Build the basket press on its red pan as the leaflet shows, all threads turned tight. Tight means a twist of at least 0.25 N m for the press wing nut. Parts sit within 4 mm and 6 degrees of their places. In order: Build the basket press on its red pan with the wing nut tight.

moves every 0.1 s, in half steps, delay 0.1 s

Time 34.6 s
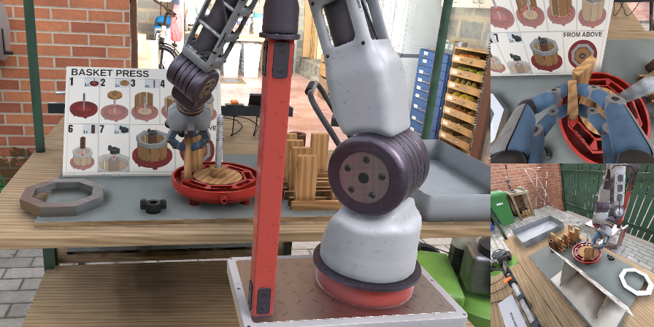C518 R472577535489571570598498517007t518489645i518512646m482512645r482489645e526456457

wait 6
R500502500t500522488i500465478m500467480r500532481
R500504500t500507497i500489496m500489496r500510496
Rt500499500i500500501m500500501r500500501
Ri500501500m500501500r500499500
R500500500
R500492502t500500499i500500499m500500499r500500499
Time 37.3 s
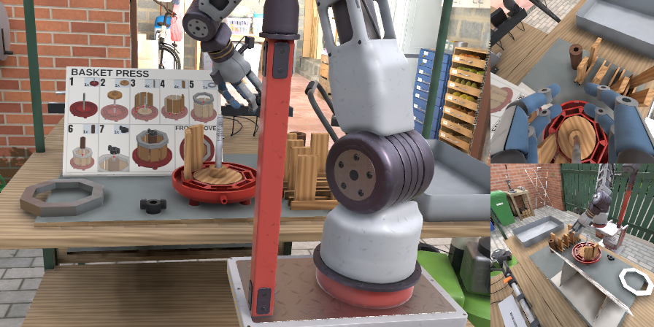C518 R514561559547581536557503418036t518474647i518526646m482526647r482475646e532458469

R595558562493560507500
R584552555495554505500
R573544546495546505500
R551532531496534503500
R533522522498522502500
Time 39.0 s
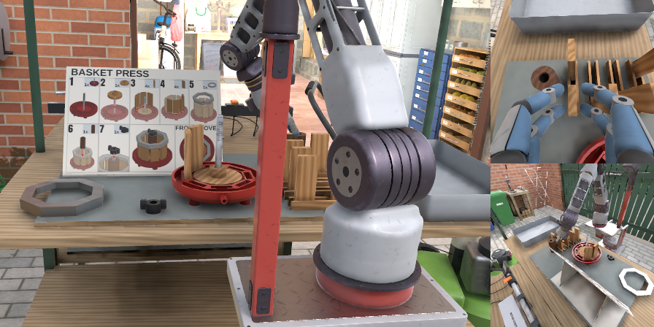C518 R534582571554584509517500402020t518483647i518519646m482517647r482482646e531472495

R500510500t500505500i500496500m500494500r500505500
R500502500500502500500t500505500i500496500m500495499r500505500
Rt500502500i500496500m500499499r500505500
Rt500499500i500496500m500499499r500499500
R500498500500498500500t500502499i500499499m500496498r500502499
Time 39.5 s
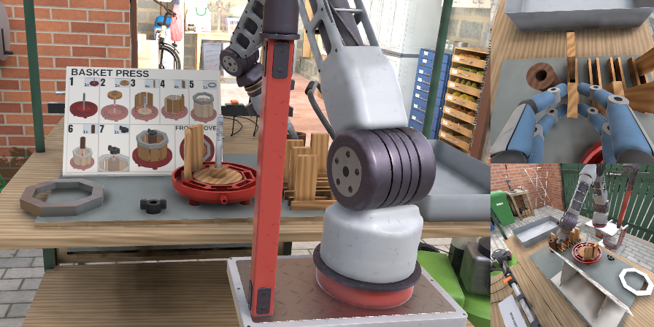C518 R534583571554584509517499401012t518487647i518515647m482514647r482487647e531473496

R500490500t500515494i500482492m500478491r500519491
R498478500500500500500t500527485i500467480m500463478r500536478
R496462501500506500500t500534478i500456468m500454466r500546466
R494448499500514500500t500532479i500458470m500456467r500543468
R488440498498530500500t500530480i500458471m500456468r500542470
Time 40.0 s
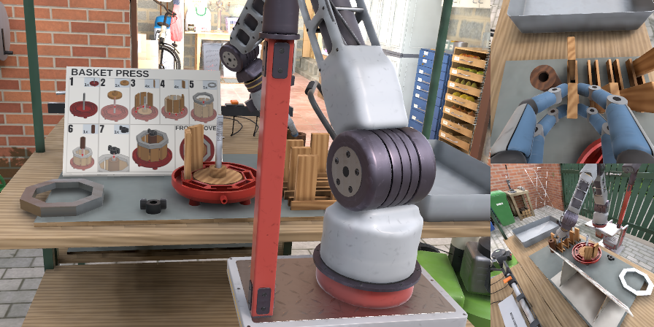C518 R534578571554584508515499401007t518490646i518513645m482512646r482489646e532471494

R479442497496548499500t500530481i500459472m500457469r500541471
R471452496496568499500
R467456494496580499500i500458471m500456468r500542470
R465460493494588499500
R465462493494590499500
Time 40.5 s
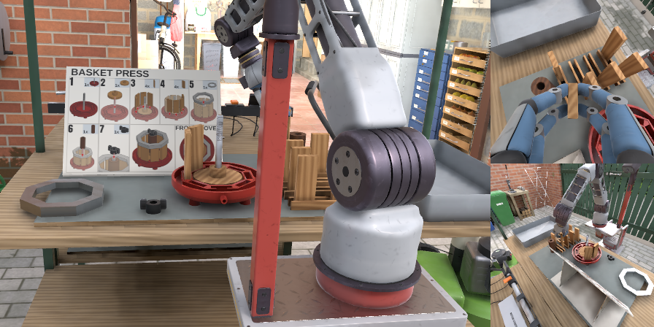C518 R527565569551583478464497407007t518490645i518513645m482512646r482489646e530478503

R465462493494592499500
R467462492494592501500
R466464490494592501500
R468468490494592501500
R466476489494592499500
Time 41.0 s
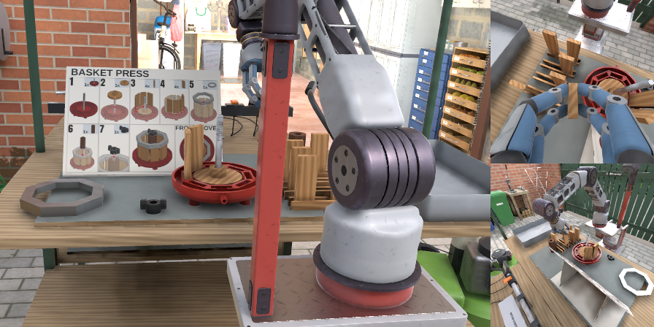C518 R517555566519581445408494460007t518490645i518513645m482512646r482489646e534486512

R466488489492592499500
R462504485494590501500
R462516485494592501500
R461526483496592501500
R461530483494592501500
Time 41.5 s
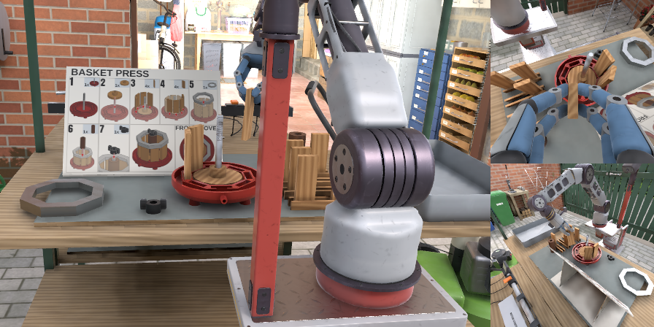C518 R506555563473578444408495538007t518490645i518513645m482512646r482489646e543479507

R459530481496592501500
R459532481496592499500
R461534481496584499500
R465536483496576499500
R472536486498558500500
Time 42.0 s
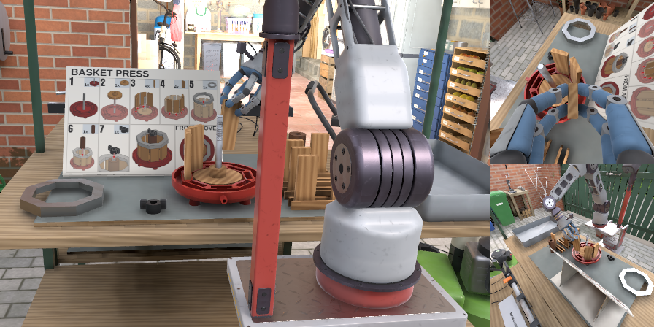C518 R494564559440576478465500594007t518490645i518513645m482512646r482489646e547467492

R480532489500540500500
R489528495500520500500
R495518497500508500500
R498510500
hold
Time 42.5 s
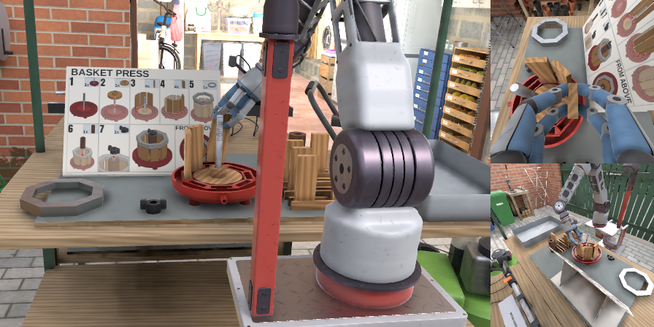C518 R492569558436576489483500599007t518490645i518513645m482512646r482489646e547465489

hold
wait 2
R500502498502500500500
R500506498502498500500
R500510498502498500500
R502512500502498500500
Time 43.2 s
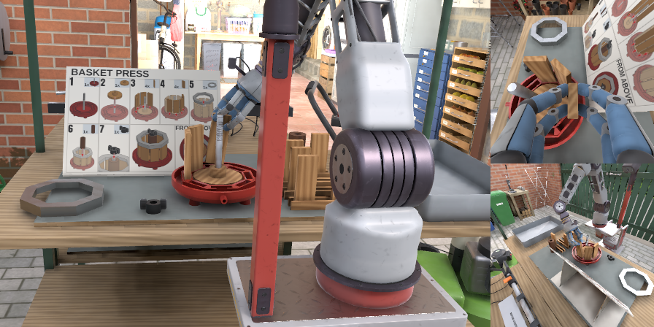C518 R491570558437577489482499598007t518490645i518513645m482512646r482489646e547465490

R502510498502498498500
R502508500
R498506500501500494500
R494506499503500492500
R490506497503500490500
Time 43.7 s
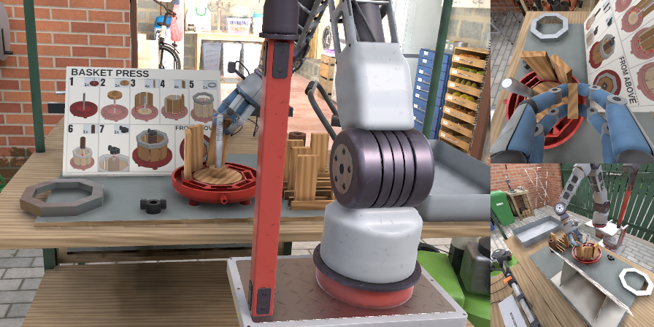C518 R491573558439579490481498598007t518490645i518513645m482512646r482489646e546465490

R490506497501500490500
R490506499501500490500
R490506499503500490500
R492508499
R494508499501500496500
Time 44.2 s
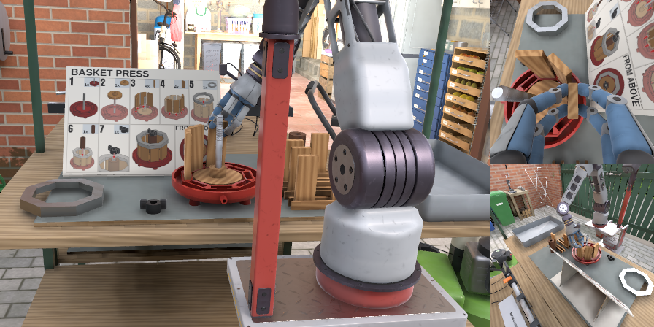C518 R489574557446583491481498598007t518490645i518513645m482512646r482489646e543465489

R498510500
R498508498500500498500
hold
hold
R500502500
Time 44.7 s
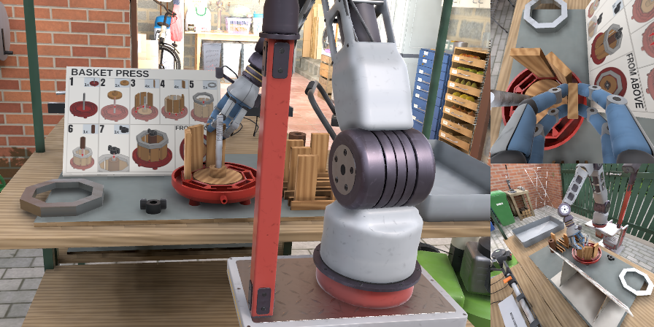C518 R488576557447584491481499598008t518490646i518513646m482512646r482489646e542465489

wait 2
Rt500516492i500476488m500475487r500524488
Rt500499500i500499500m500499500r500501500
Ri500500501m500501500r500499500
Ri500501500
R500496500t500500499
R500488500i500500499m500500499r500500499
R504472501t500495500i500504500m500504500r500496500
R514462502t500490501i500509500m500509500r500490500
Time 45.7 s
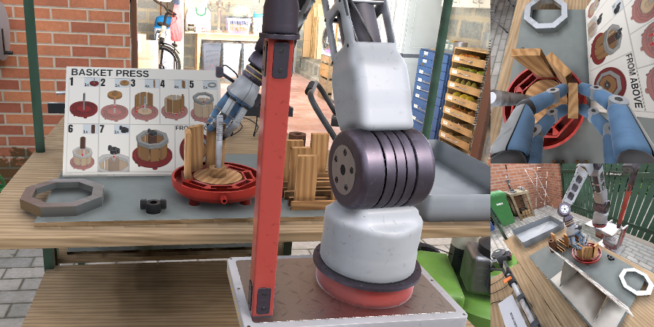C518 R488574557447584491481499598013t518487645i518516646m482515646r482486646e543465488

R537462507500500498500t500487501i500512500m500512500r500487500
R562470510499500496500i500508500m500508500r500491500
R591486514501502494500t500496500i500503500
R611502513501502492500
R621514499499500492500
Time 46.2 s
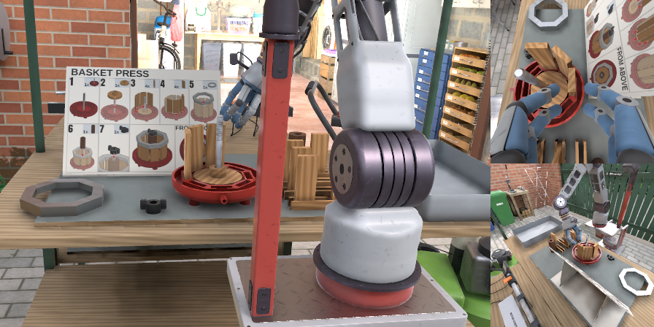C518 R506568560450586492482499598036t518474646i518526646m482526647r482474646e550462485

R618514480499500492500
R609514453501502492500
R600516432501502490500
R586514423501500490500
R571512428499500492500
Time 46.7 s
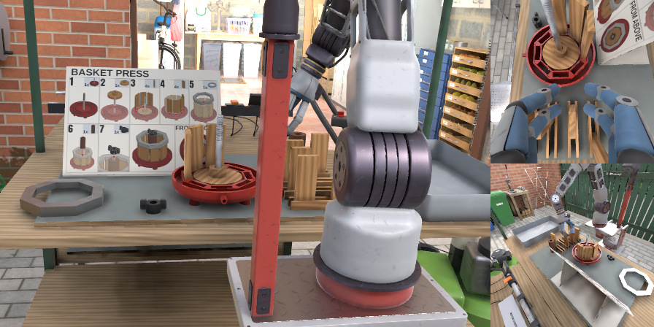C518 R533571548455589492483500599036t518474646i518526646m482526647r482474646e559457477

R549508445499500494500
R532506465
R516504484
hold
hold
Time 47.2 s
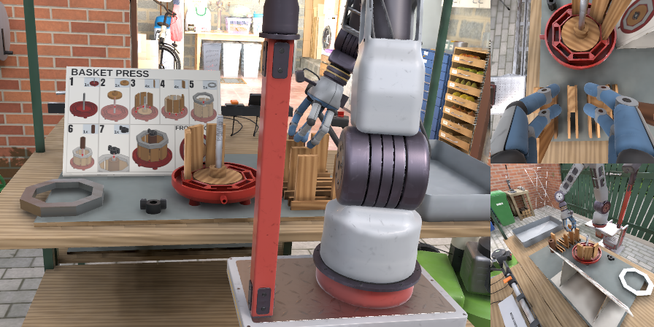C518 R541573540458590492483500599036t518474646i518526646m482526647r482474646e561455471

hold
hold
R500508500t500503500i500497500m500497500r500502500
R500518498500500498500t500505500i500496500m500495500r500504500
R498530498
R498538500t500505500i500496500m500495500r500504500
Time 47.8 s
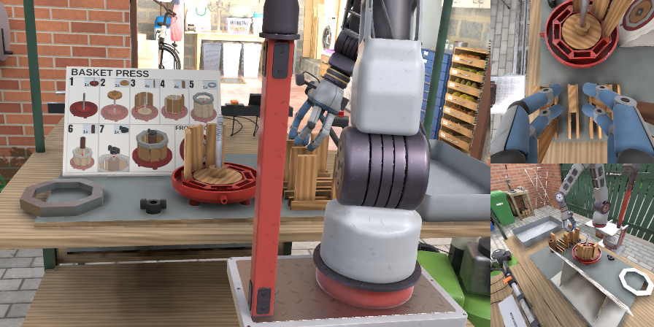C518 R541576539459591492483501598029t518478646i518523646m482522647r482477646e561456473

R500538500t500505500i500496500m500495500r500504500
R500532500i500496500m500495500
R500520498500502500500t500504500i500496500m500495500r500504500
R500510500t500504500i500496500m500495500
Rt500504500i500496500m500495500r500504500
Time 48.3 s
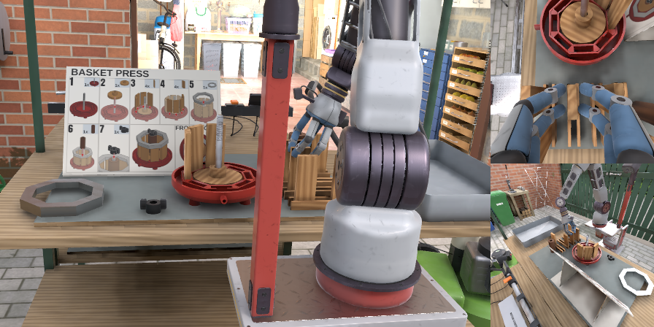C518 R541583539458591492484501599016t518485646i518517646m482515647r482482646e561458477

Rt500504500i500496500m500495500
Rt500504500i500496501m500499500r500504501
R500498500t500499500i500496501r500504501
R500492500i500501500r500504501
R500484500t500503499i500497499m500497499r500502499
